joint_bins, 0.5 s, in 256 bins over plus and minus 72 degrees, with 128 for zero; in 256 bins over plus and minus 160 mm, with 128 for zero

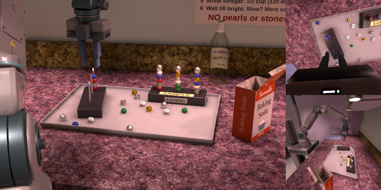R joints -21 34 -29 86 17 64 -1, 619 13 137, 0 0 -100, -18 -98 0, 27. Torso joints 543. Base. Camera -440 -298 494, 91 14 -39, 15 -99 -1

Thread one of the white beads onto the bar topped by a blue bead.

128 112 132 171 122 99 105 64 128 128 128 128
